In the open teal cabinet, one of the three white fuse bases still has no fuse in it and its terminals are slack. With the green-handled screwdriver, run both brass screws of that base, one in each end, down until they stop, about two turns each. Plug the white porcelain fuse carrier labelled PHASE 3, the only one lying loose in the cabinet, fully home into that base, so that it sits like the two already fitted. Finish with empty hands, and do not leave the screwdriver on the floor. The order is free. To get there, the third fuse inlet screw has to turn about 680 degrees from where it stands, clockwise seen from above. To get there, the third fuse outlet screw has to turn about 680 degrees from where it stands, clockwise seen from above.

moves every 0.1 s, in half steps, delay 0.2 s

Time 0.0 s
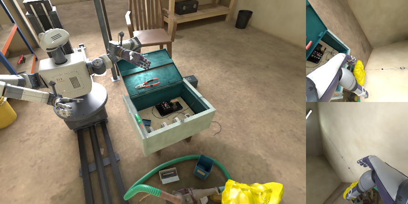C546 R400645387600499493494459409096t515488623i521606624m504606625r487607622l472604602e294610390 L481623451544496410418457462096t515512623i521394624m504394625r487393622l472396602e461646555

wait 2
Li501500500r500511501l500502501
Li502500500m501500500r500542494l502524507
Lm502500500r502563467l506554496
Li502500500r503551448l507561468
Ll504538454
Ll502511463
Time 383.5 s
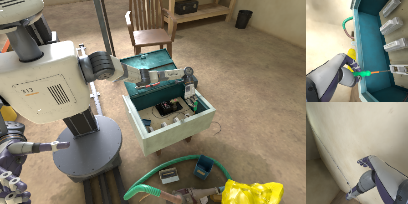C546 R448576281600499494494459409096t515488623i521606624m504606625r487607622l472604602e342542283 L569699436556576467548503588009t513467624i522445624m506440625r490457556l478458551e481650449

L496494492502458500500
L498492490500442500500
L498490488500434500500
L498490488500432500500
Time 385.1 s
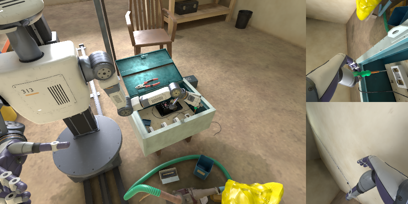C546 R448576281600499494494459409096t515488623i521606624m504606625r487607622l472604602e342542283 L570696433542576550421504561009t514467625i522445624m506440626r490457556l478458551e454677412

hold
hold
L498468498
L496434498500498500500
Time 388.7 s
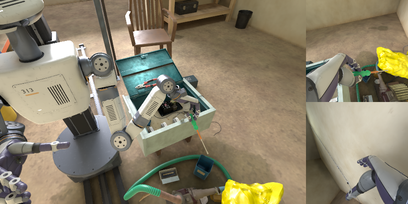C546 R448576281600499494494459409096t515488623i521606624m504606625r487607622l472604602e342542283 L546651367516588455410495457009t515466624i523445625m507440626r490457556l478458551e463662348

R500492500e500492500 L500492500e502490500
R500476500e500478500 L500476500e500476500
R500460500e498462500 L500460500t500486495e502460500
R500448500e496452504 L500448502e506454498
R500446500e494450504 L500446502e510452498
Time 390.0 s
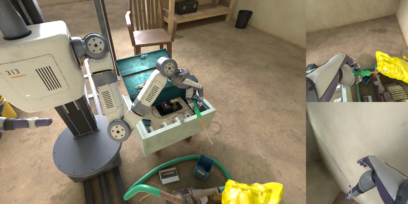C546 R448553281600499494494459409096t515488623i521606624m504606625r487607622l472604602e341521284 L546628367516588455410495457009t515466624i523445625m507440626r490457556l478458551e465641348

hold
hold
hold
hold
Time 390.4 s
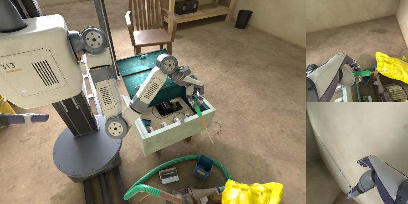C546 R448551281600499494494459409096t515488623i521606624m504606625r487607622l472604602e342517283 L546626367516588455410495457009t515466624i523445625m507440626r490457556l478458551e463637348

B499500500
L500498500 B494500500
B486500500
R498498502 B475500500
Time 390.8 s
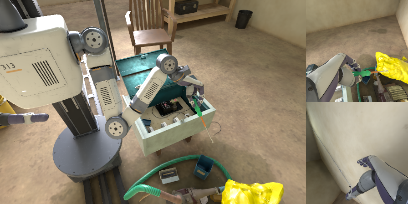C546 R448551282600499494494459409096t515488623i521606624m504606625r487607622l472604602e342517284 L546626368516588455410495457009t515466624i523445625m507440626r490457556l478458551e463637349

B465500500
B455500499
B448500499
B441500499
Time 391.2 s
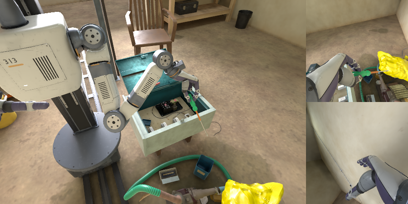C546 R443551294600499494494459409096t515488623i521606624m504606625r487607622l472604602e336517296 L540626380516588455410495457009t515466624i523445625m507440626r490457556l478458551e457637361

B437499500
B433499500
B430500499
B427500499
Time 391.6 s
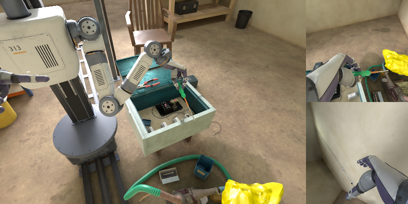C546 R432551317600499494494459409096t515488623i521606624m504606625r487607622l472604602e325517320 L529626403516588455410495457009t515466624i523445625m507440626r490457556l478458551e447637384

B428499499
Lt499486495i499504498 B430499500
B433500499
B439500499
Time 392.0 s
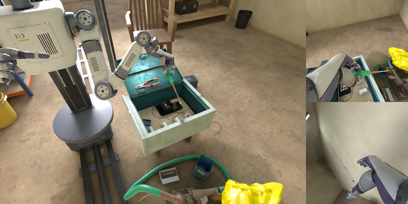C546 R419551344600499493493459409096t515488623i521606624m504606625r487607622l472604602e313517347 L517626430516588455410495457009t515466624i523445624m507440626r490457556l478458551e434637411

B445499499
B452499500
B460500500
B469500500
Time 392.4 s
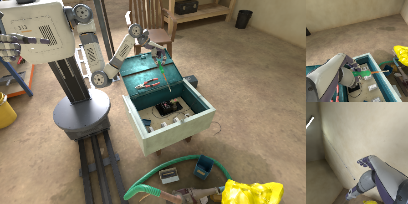C546 R410551364600499493493459409096t515488623i521606624m504606625r487607622l472604602e305517364 L508626450516588455410495458009t514467624i523445624m507440626r490457556l478458551e426637428

B479500500
B489500500
hold
hold
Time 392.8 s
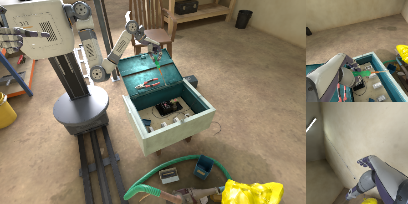C546 R405551375600499493493459409096t515488623i521606624m504606625r487607622l472604602e299517377 L503625461516588455410495458009t514467624i523445624m507440626r490457556l478458551e421637441

hold
hold
hold
hold
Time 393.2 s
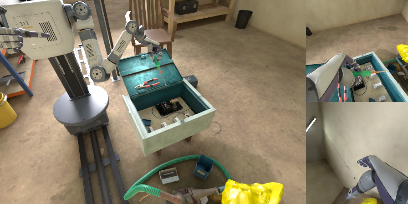C546 R405551375600499493493459409096t515488623i521606624m504606625r487607622l472604602e299517378 L503626460516588455410495458009t514467624i523445624m507440626r490457556l478458551e420637442

hold
Le502506508
Le505524538
Le508540570
Le511546588
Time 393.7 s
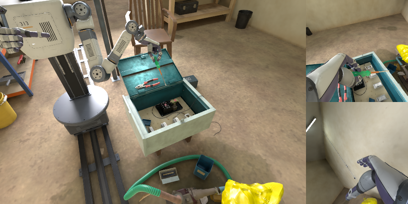C546 R405551375600499493493459409096t515488623i521606624m504606625r487607622l472604602e299517378 L503626460516588455410495458009t514467624i523445624m507440626r490457556l478458551e421639445

Le515540594
Le517534597
Le517526597
Le519520597
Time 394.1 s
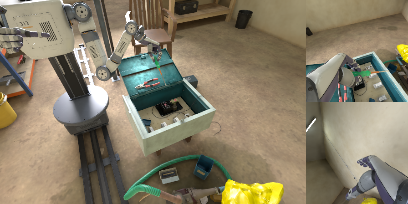C546 R405551375600499493493459409096t515488623i521606624m504606625r487607622l472604602e299517378 L503626461516588456410495457009t514467624i523445624m507440626r490457556l478458551e423647464

Lt501485496i499503500e521512599
Le523506599
L498504496e517500597
L485530480496500500500e480508577
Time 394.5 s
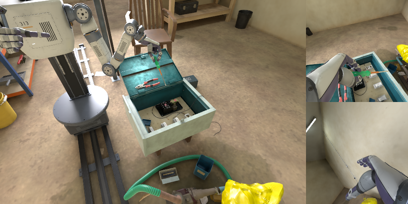C546 R405551375600499493493459409096t515488623i521606624m504606625r487607622l472604602e299517378 L503626461516588456410495457009t514467624i523445625m507440626r490457556l478458551e426650479

L471556461492498498500e444514566
L463574449488498496500e434512574
L464574447488498496500e446502582
L463574449490498498500e462492579
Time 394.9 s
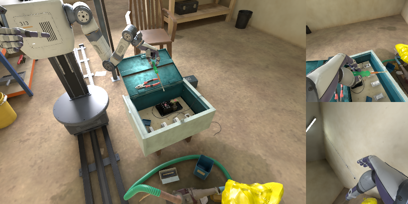C546 R405551375600499493493459409096t515488623i521606624m504606625r487607622l472604602e299517378 L499635453518586452410494457009t515466625i523445625m507440626r490457556l478458551e419652500

L462574447490498498500e476486573
L464576447490498498500e484486562
L464574447488498496500e487488544
L464576447488498496500e481494525
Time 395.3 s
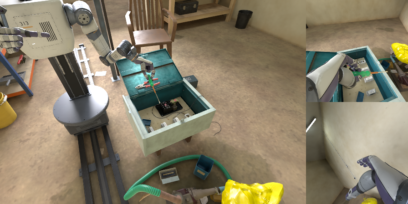C546 R405551375600499493493459409096t515488623i521606624m504606625r487607622l472604602e299517378 L491651442520582447411493456009t515466625i523445625m507440626r490457556l478458551e414650515

L463574449490498498500e484498512
L461574449490498498500e492500506
L463572449490498498500e504498504
L463570453492500498500e496502494
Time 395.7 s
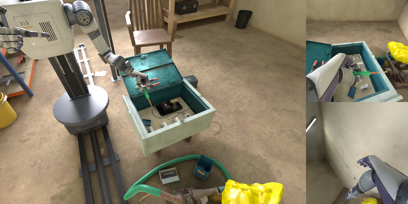C546 R405551375600499493493459409096t515488623i521606624m504606625r487607622l472604602e299517378 L484667431523577441411492455009t515466625i523445625m507440626r490457556l478458551e411649518

L465564457494500498500e496504490
L465560465e500504490
L467552471498500500500e498504488
L467552473e506502490
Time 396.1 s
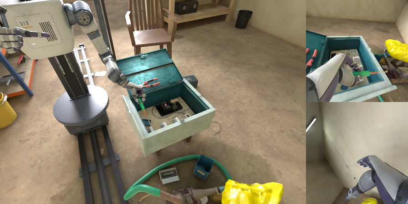C546 R405551375600499493493459409096t515488623i521606624m504606625r487607622l472604602e299517378 L476680422525574438411492454009t515466625i523445625m507440626r490457556l478458551e411649517

L467548475e508502490
L480528485e506502494
hold
hold
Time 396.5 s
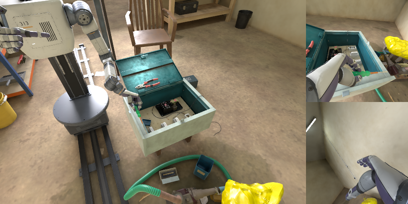C546 R405551375600499493493459409096t515488623i521606624m504606625r487607622l472604602e299517378 L471689417525574438411491455009t515466625i523445625m507440626r490457556l478458551e411650515

hold
hold
L500514504498500498500
L500528508496500498500
L498536508494500498500
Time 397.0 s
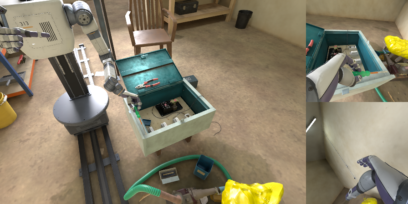C546 R405551375600499493493459409096t515488623i521606624m504606625r487607622l472604602e299517378 L470689417525574438411491455009t515466625i523445625m507440626r490457556l478458551e411650515

L498536508494500498500
L496534508496500498500
L498526506
L500520502498498500500e500500500
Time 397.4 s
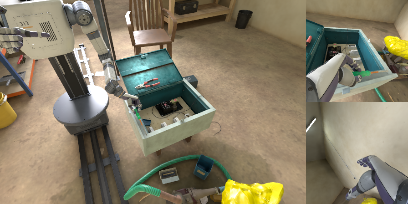C546 R405551375600499493493459409096t515488623i521606624m504606625r487607622l472604602e299517378 L470697418526571435411491455009t515466625i523445625m507440626r490457556l478458551e409650516

L500516500
L500516500500500500500
L500514500
L500510500
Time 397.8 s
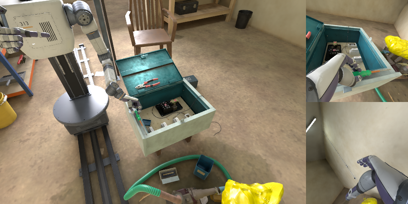C546 R405551375600499493493459409096t515488623i521606624m504606625r487607622l472604602e299517378 L470701419527570434411491454009t515466625i523445625m507439626r490457556l478458551e408650516

Li500504498m499509496
hold
hold
L500504500t501483494i499505498m499510496
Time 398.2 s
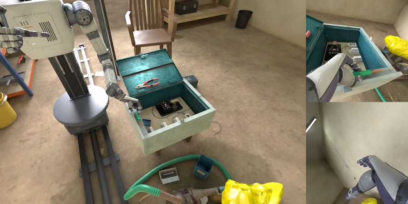C546 R405551375600499493493459409096t515488623i521606624m504606625r487607622l472604602e299517378 L470702419527570434411491455009t515467625i523445625m507440626r490457556l478458551e408650516

Lt501487496i499504499m500507497
Lt500496499i500501500m500503499
Lt500501500i500499500m500499500
Lt500503500i500496500m500497500
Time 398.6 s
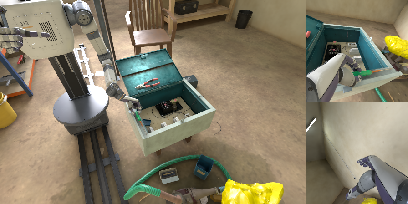C546 R405551375600499493493459409096t515488623i521606624m504606625r487607622l472604602e299517378 L470702419527570434411491455009t515466625i523445624m506440626r490457556l478458551e408650516

Lt500505500i500494500m500494500
L500502500t500508499i500489500m500492499r500502503l501502502
Lt500509500i500491501r500501503l500501502
Lm500498500r500502506l501502506
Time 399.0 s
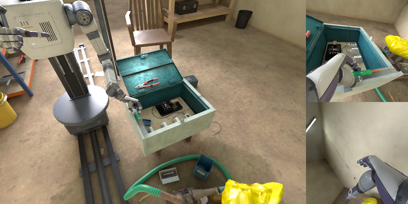C546 R405551375600499493493459409096t515488623i521606624m504606625r487607622l472604602e299517378 L470702419527570434411491455014t515468624i523442624m507436626r490457556l478458551e408650516

L498498498t499509501m500501500r500501504l500501504
L496494498t499509501
L496488498t499510501r500500502l500500502
L496480498r500500502
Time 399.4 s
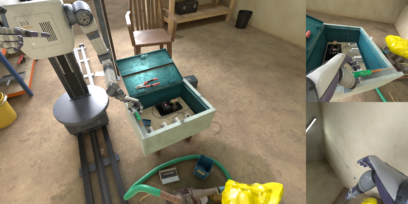C546 R405551375600499493493459409096t515488623i521606624m504606625r487607622l472604602e299517378 L470702419527571434411491454023t515470623i523433625m507432625r490459562l478460556e408650516

L498468500t499516501i500493500m500494500r500500502
L508442510t500510500i500491500m500491500r500500502l501500502e511492518
L517418521t500504500i500492500r500500502e523486531
L523410531504502502500t500499500e531482537
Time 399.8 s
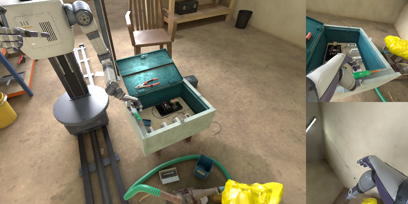C546 R405551375600499493493459409096t515488623i521606624m504606625r487607622l472604602e299517378 L470697419526571434411491455039t515483624i523429625m507429625r490459564l478460558e409649518

L525416543508502506500t500497500e537478541
L528432559514504510500e547470549
L532446575518506517500t500499500e554460558
L534452585521508519500e558450562
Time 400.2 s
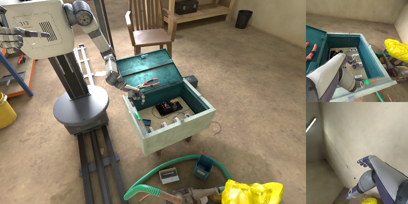C546 R405551375600499493493459409096t515488623i521606624m504606625r487607622l472604602e299517378 L474679427524574437411490455045t515484624i523423625m507423625r490459566l479461560e416645526

L534456585523508521500e558444560
L533456587525508521500e556440556
L533458587525508521500e551440552
L533456589525508521500e543438549
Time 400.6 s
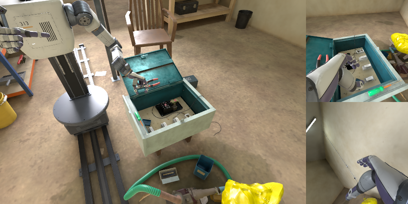C546 R405551375600499493493459409096t515488623i521606624m504606625r487607622l472604602e299517378 L481670444510585448411485458045t515483624i523423625m507423625r490459566l479461560e428634539

L533456587525508521500e537440543
L534458585523508521500e531442537
L535458587525508521500
L533458587525508521500
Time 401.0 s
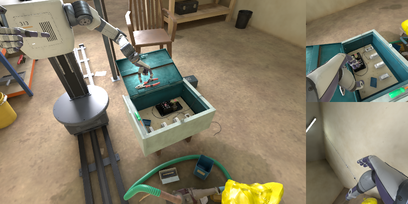C546 R405551375600499493493459409096t515488623i521606624m504606625r487607622l472604602e299517378 L487661463494593463411479460045t515483624i523423625m507423625r490459566l479461560e435621548

L530462579523508519500
L520476553516506512500
L507490518506502504500
hold
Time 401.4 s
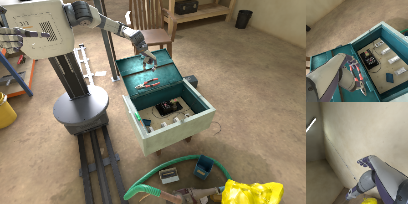C546 R405551375600499493493459409096t515488623i521606624m504606625r487607622l472604602e299517378 L492653481479596480412473461045t515483624i523423625m507423625r490459566l479461560e439613553

L500500498
B501500500
B507500500
B518500500
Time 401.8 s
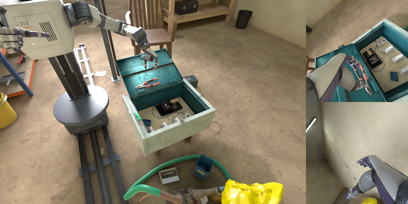C546 R405551375600499493493459409096t515488623i521606624m504606625r487607622l472604602e299517378 L493652482478596481412472461045t515483624i523423625m507423625r490459566l479461560e439613553

B531500500
B544501500
B554501500
B561500500
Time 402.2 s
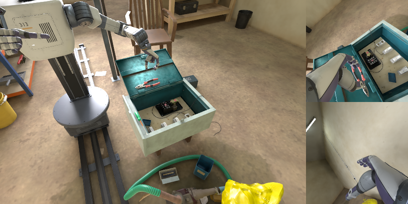C546 R408551367600499493493459409096t515488623i521606624m504606625r487607622l472604602e304517367 L496652474479596481412472461045t515483624i523423625m507423625r490459566l479461560e444613542

B565500500
B566501501
B566501501
B562501500
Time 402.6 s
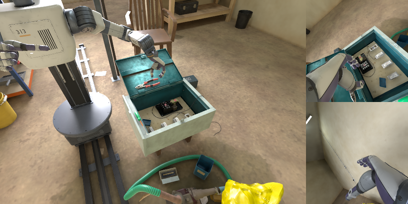C546 R418551347600499493493459409096t515488623i521606624m504606625r487607622l472604602e312517350 L505652454479596481412473461045t515483624i523423625m507423625r490459566l479461560e452613525

B554500500
B545500500
B533500500
B521500500
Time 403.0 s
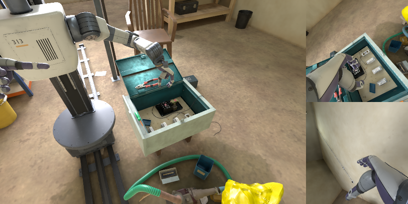C546 R429551323600499493493459409096t515488623i521606624m504606625r487607622l472604602e322517326 L516652430478596481412472461045t515483624i523423625m507423625r490459566l479461560e463613501

hold
hold
hold
hold
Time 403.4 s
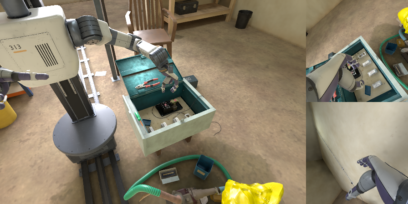C546 R433551313600499493493459409096t515488623i521606624m504606625r487607622l472604602e326517317 L520652421478596481412472461045t515483624i523423625m507423625r490459566l479461560e467613492

hold
hold
hold
R500502500 L500502500
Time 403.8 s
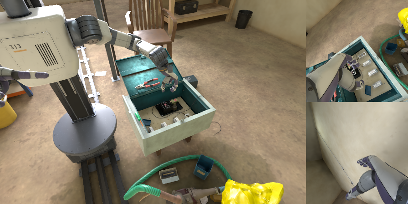C546 R432551314600499493493459409096t515488623i521606624m504606625r487607622l472604602e326517317 L520652422478596481412472461045t515483624i523423625m507423625r490459566l479461560e466613492

R500512500e500510500 L500510500e500510500
R500526500e500526500 L500526500e500528500
R500542500e500542498 L500542500e500542500
R500552500e504550496 L500554500e498546500
R500554500e506550496 L500554500e498546500
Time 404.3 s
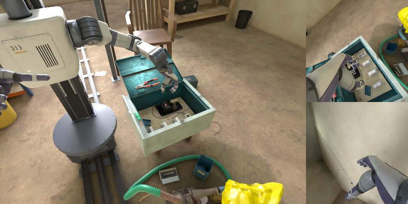C546 R432554314600499493493459409096t515488623i521606624m504606625r487607622l472604602e327519317 L520655422478596481412472461045t515483624i523423625m507423625r490459566l479461560e466615492

R500548500e502546498 L500548500e498544500
R500544500e500544500 L500542500e500544500
R500542500e498542502 L500542500e500544500
R500532500e494538506 L500532500e502542500
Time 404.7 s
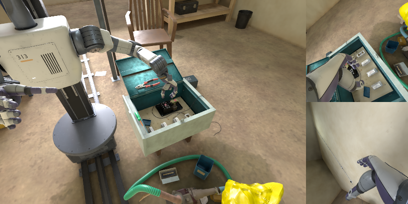C546 R433564314600499493493459409096t515488623i521606624m504606625r487607622l472604602e327529316 L520666421478596481412472461045t515483624i523423625m507423625r490459566l479461560e466625492

R500516500e492524506 L500518500e504528500
R500504500
hold
hold
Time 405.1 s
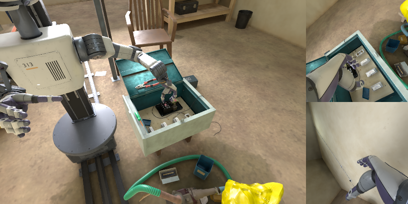C546 R433571314600499493493459409096t515488623i521606624m504606625r487607622l472604602e326537317 L520672421478596481412472461045t515483624i523423625m507423625r490459566l479461560e466633492

hold
L480538497
L460576493
L448596490
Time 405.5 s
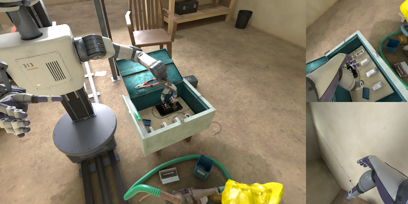C546 R433571314600499493493459409096t515488623i521606624m504606625r487607622l472604602e326537317 L520673421479596481412473461045t515483624i523423625m507423625r490459566l479461560e465633492

L450596491e462522503
L450596493500502500500e464520501
L452596493e464524497
L458596491e466530491
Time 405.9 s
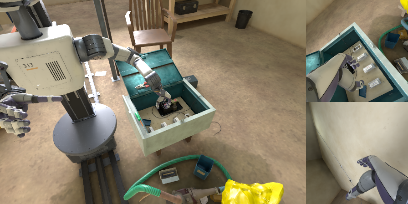C546 R433571314600499493493459409096t515488623i521606624m504606625r487607622l472604602e326537317 L510692419478596481412472461045t515483624i523423625m507423625r490459566l479461560e457638493

L464598491e470532487
L474600493e473534481
L478602493e475536475
L482604493e477536471
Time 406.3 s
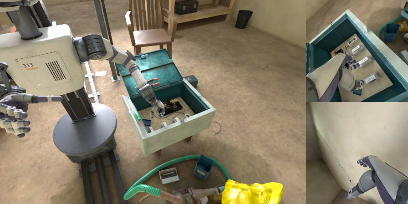C546 R433571314600499493493459409096t515488623i521606624m504606625r487607622l472604602e326537317 L502710418478596481412472462045t515483624i523423625m507423625r490459566l479461560e453643491

L484598494e481534471
L490562496
hold
L500502500
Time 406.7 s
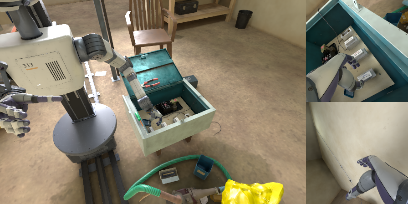C546 R433571314600499493493459409096t515488623i521606624m504606625r487607622l472604602e326537317 L498733416478596481412472462045t515483624i523423625m507423625r490459566l479461560e448652484

L500500502
hold
hold
hold
hold
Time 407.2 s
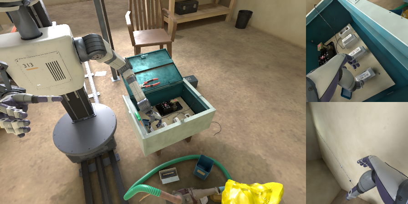C546 R433571314600499493493459409096t515488623i521606624m504606625r487607622l472604602e326537317 L498734416478596481412472462045t515483624i523423625m507423625r490459566l479461560e447652484

hold
L500500502
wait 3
L494524498500498500500
L488548496
L486550496500498500500
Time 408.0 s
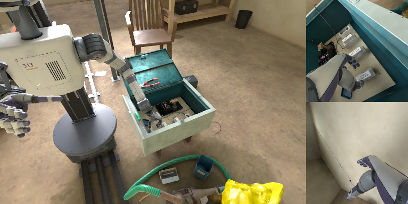C546 R433571314600499493493459409096t515488623i521606624m504606625r487607622l472604602e326537317 L498734417478596481412472462045t515483624i523423625m507423625r490459566l479461560e447652484

L490536496
L494528496
L494526498
L496516498
